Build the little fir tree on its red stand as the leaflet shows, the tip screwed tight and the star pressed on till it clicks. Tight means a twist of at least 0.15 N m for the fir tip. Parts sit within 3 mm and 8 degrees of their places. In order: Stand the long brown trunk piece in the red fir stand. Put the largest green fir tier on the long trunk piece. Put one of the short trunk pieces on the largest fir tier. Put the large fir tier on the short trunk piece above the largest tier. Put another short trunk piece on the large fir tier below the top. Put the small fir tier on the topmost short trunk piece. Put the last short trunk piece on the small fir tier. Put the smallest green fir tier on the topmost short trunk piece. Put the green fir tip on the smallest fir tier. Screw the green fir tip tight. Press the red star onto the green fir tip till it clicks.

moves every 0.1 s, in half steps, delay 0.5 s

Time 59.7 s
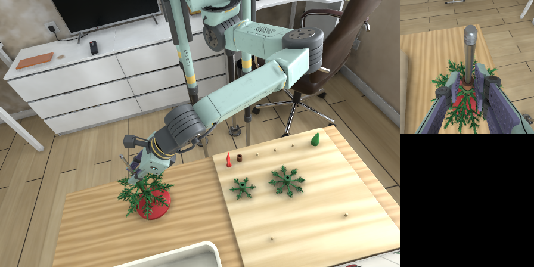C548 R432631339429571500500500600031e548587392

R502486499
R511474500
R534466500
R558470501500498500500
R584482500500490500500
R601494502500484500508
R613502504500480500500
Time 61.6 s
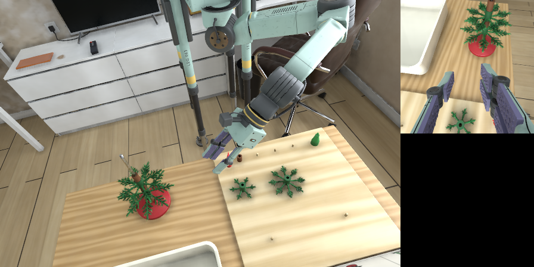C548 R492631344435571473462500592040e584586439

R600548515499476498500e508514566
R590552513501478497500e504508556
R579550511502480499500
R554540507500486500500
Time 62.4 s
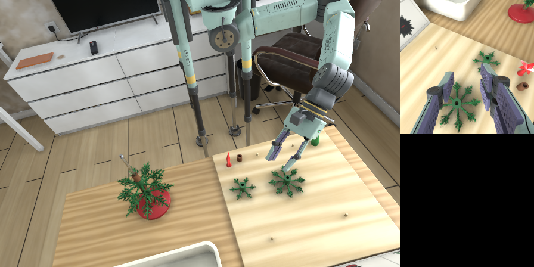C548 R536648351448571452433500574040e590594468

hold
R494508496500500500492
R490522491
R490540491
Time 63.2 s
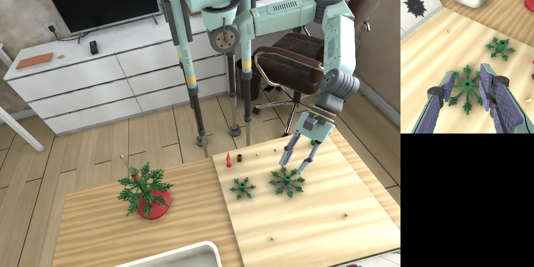C548 R541655351450571450429500570033e590596469

R501518502
R500510500
hold
hold
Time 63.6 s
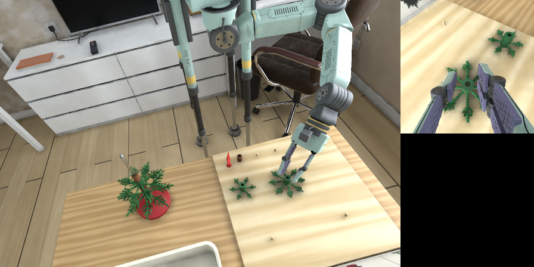C548 R540664349450570450429500570032e590601466

R500500500499500498468
hold
hold
hold
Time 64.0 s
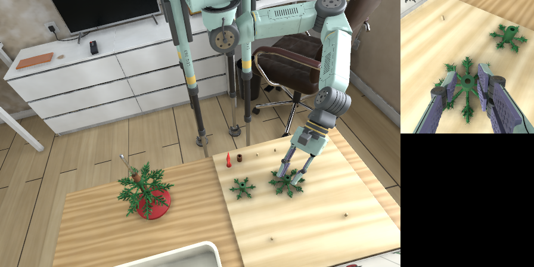C548 R540666350450571450429500570032e591602466

hold
hold
hold
hold
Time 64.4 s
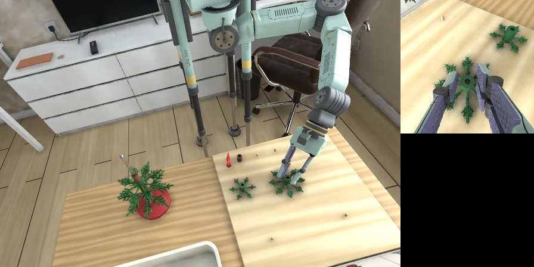C548 R540666350451571449429501570019e590602466

hold
hold
R500486500
R500470500
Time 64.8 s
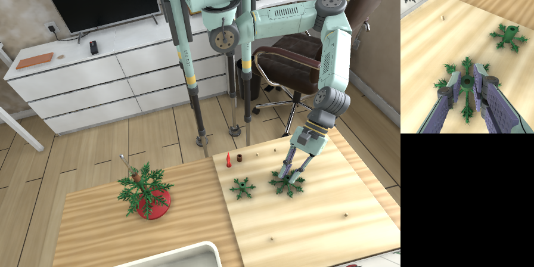C548 R540666350451571449429500570019e590601466

R500444500
R500430500
R500436500
R500454500501500502500
R500476500
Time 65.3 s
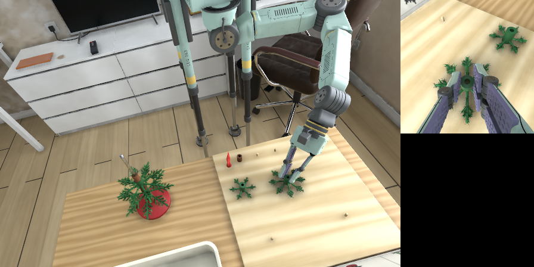C548 R540663350451571449429501570019e590600466

hold
hold
hold
R493492498500502500500
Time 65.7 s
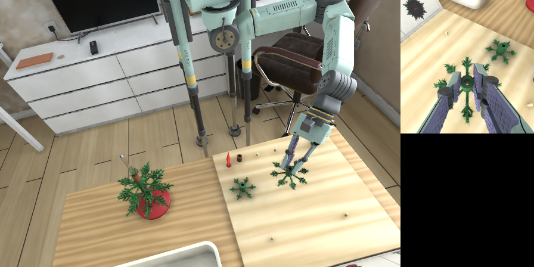C548 R540651350451571450429500570019e590594468

R484482497500508500500
R467464498500516500500
R453450494500522500500
R435436493500528500500
R422428491500532500500
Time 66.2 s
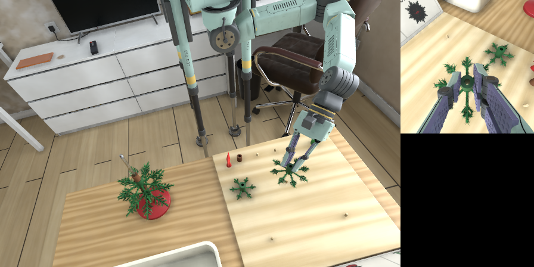C548 R540650350450571450429500570019e590594468

R415428491500534500500
R411426491500536500500
R408428490500536500500e481476422
R408434490500534500500e476476421
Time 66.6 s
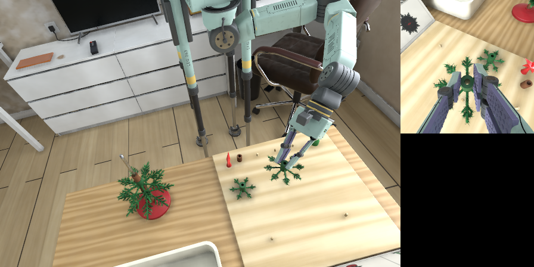C548 R532641349445571456438500578019e589592461

R407436491501534502500e471480417
R405438491501536502500e462480412
R404440489499536503500
R402444490498534501500
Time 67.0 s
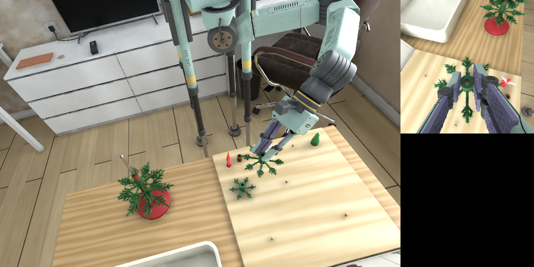C548 R514626347436571471459500591019e586587446

R402446490500534500500
R400448489500534500500
R397452488500534500500
R398456490500534500500
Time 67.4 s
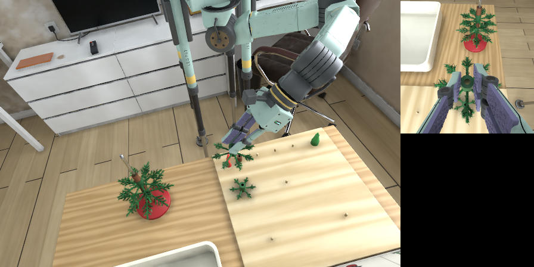C548 R492611345430571491487500599019e579583428

R396460490498534501500e405482419
R395468489498534501500e396484424
R392480487500534500500e387492427
R392490487501534502500e381500434
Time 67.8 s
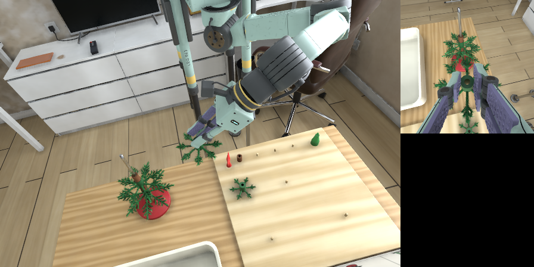C548 R474601343430571506508500600019e564580409

R402506490499530503500
R422518491498524501500
R447520495500516500500
R469518497500510500500
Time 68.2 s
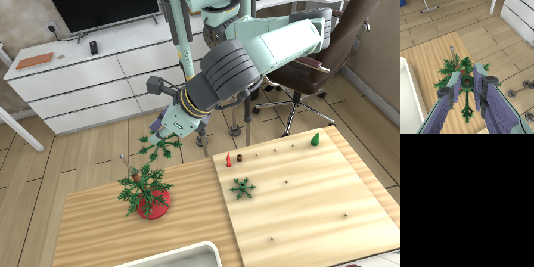C548 R453594341434571524533500594019e543577393

R487512499
hold
hold
hold
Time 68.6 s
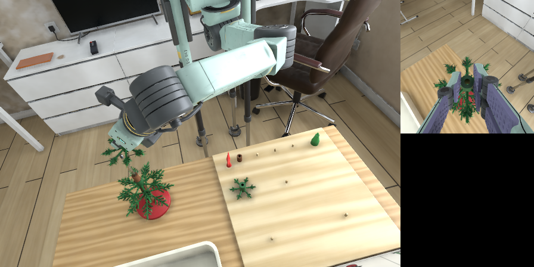C548 R434595339440571537552500585019e523579384

R502506499
R502512499
R502518499
R500524500
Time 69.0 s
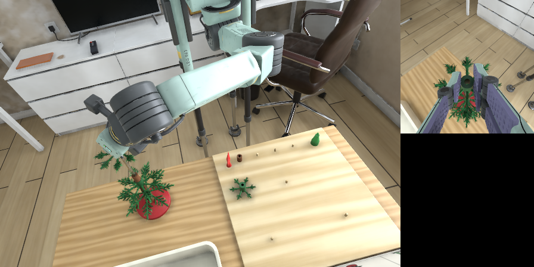C548 R431597339441571539555500584019e521580383

R500538500
R499558498
R499574498
R502580499
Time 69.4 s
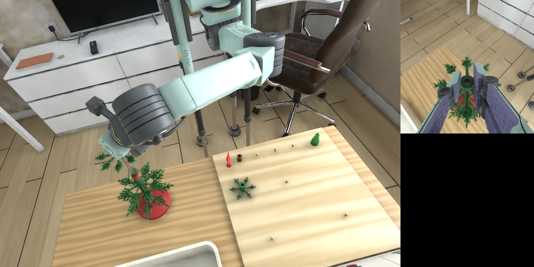C548 R431599338441571539554500584019e522581383

R502570499
R500550500
R500530500
R500520500
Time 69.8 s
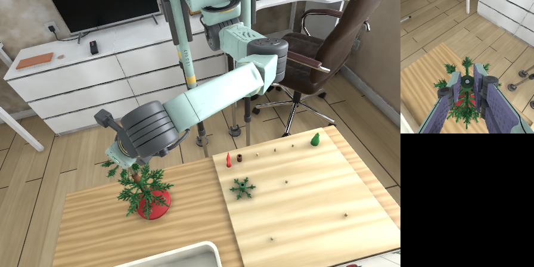C548 R431610338441570539555500584019e524587382

R502510499
hold
hold
R500500500499500498514
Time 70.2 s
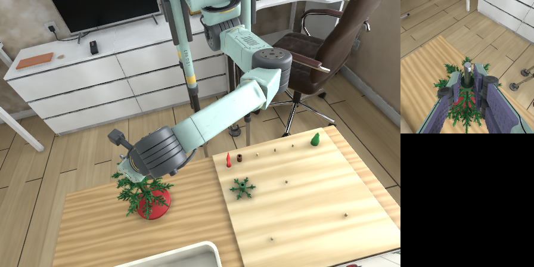C548 R431622338440570539554500584019e527593382

hold
R500500500
hold
hold
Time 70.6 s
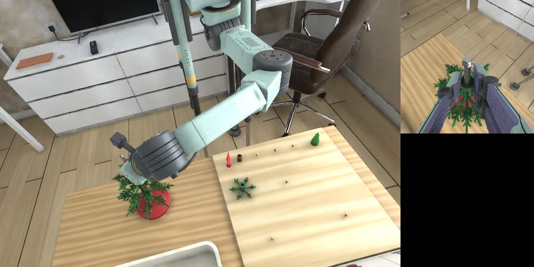C548 R431623338440570539554500584019e527593382

hold
R502486499
R509472495e499484503
R528466483e499478503
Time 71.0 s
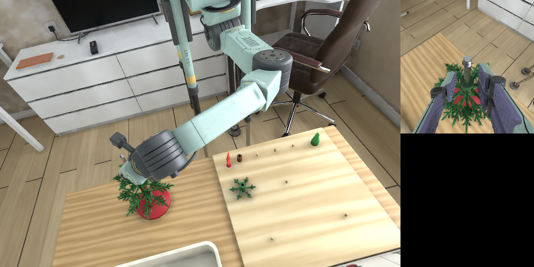C548 R431623338441571538554500584033e527593382

R549472471e504484505
R572484464501496502500e520492507
R585494470501494502507e537500512
R592508495500492500500
R594516522500490500500
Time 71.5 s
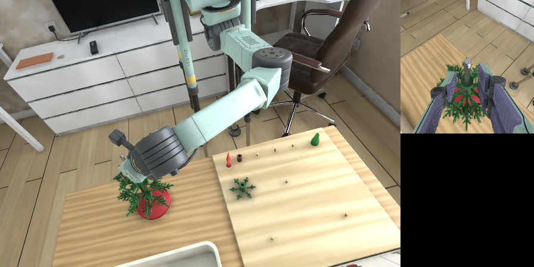C548 R434618337441571538554500584033e527590382

R596526545500490500500
R592530557500490500500
R589536565500490500500e605514573
R585538566502490499500
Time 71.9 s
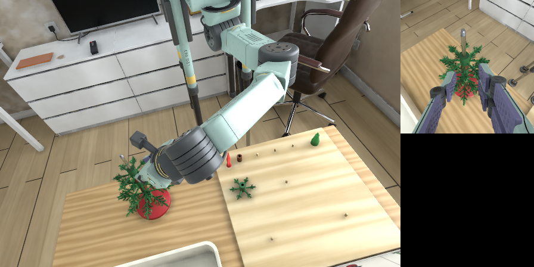C548 R450617332439570536551500586040e535590385

R582542565502490499500
R584546564502490499500
R582550563502490499500
R578554560500490500500
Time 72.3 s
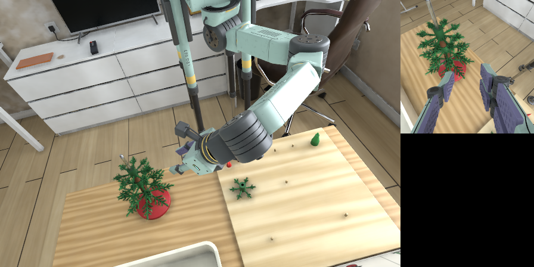C548 R470623343436571531544501590040e558594399

R575560557500490500500e554532591
R573566556502492499500e543526586
R567570552502492499500
R558570544502492499500
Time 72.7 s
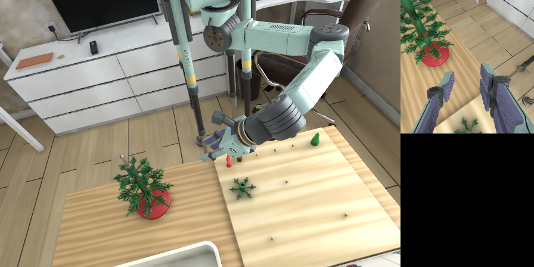C548 R489634358434571525536500593040e575599417

R541552529502494499500
R524536519500496500500
R509516507
R503506503
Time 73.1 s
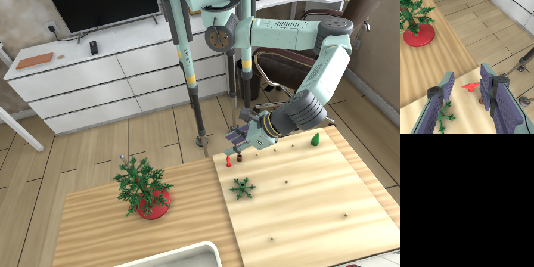C548 R502646368432571521530500595040e585606435

R500500500501500497500
R500500500
hold
R500502500500500500490
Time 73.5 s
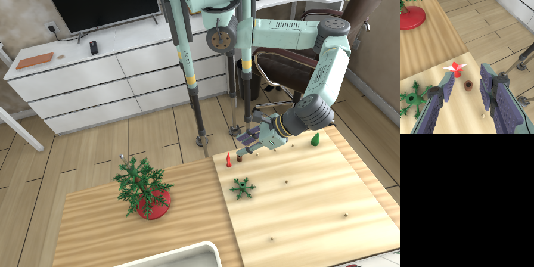C548 R508654372431570518526501597040e587611444

R494510502
R488522502
R484540504
R488552502
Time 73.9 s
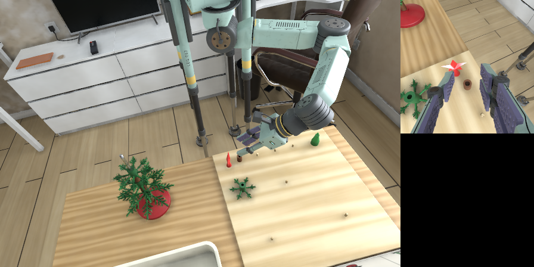C548 R508654372432571518526500597040e587610443

R494548502
R498534501
R500524500
R500518500
